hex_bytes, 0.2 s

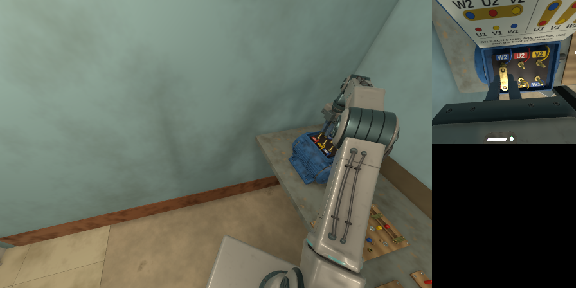R 508 523 577, 0 100 0, 24 0 -97, 15. Base. Camera 749, 0 73 69, 100 0 0

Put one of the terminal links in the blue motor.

7FF800838800800800FF8800800800
